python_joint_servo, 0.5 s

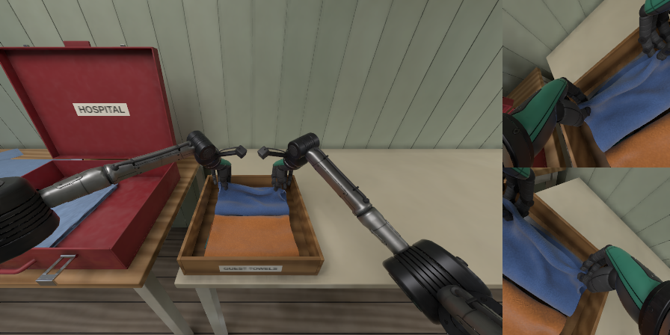R joints 61 18 -38 81 34 -86 27, 628 -96 92, -14 5 -99, 98 14 -13, 0, tips 23 44 123, 23 61 126, 4 52 123, -13 50 122, -27 52 109. L joints 90 33 -84 81 66 -65 45, 629 91 94, -14 -6 -99, -98 14 13, 0, tips 13 -45 121, 17 -60 125, 4 -58 125, -12 -52 121, -28 -54 109. Torso joints 222. Base. Head 0 25. Camera 160 0 491, 83 0 -55, 0 -100 0
right.servo_j([1.060, 0.322, -0.662, 1.419, 0.595, -1.501, 0.468])
right.gripper.move(0.000)
right.move_thumb(0.023, 0.044, 0.123)
right.move_index(0.023, 0.061, 0.126)
right.move_middle(0.004, 0.052, 0.123)
right.move_ring(-0.013, 0.050, 0.122)
right.move_little(-0.027, 0.052, 0.109)
left.servo_j([1.576, 0.571, -1.474, 1.410, 1.145, -1.136, 0.791])
left.gripper.move(0.000)
left.move_thumb(0.013, -0.045, 0.121)
left.move_index(0.017, -0.060, 0.125)
left.move_middle(0.004, -0.058, 0.125)
left.move_ring(-0.012, -0.052, 0.121)
left.move_little(-0.028, -0.054, 0.109)
torso.move(0.222)
base.move(0.000, 0.000, 0.000)
head.move(0.002, 0.436)

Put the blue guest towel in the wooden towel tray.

right.servo_j([1.143, 0.228, -0.677, 1.123, 0.607, -1.408, 0.371])
right.move_thumb(0.021, 0.075, 0.104)
right.move_index(0.019, 0.035, 0.115)
right.move_middle(0.005, 0.045, 0.120)
left.servo_j([1.542, 0.423, -1.463, 1.115, 1.205, -1.108, 0.638])
left.move_thumb(0.020, -0.073, 0.105)
left.move_index(0.020, -0.037, 0.116)
left.move_middle(0.005, -0.047, 0.121)
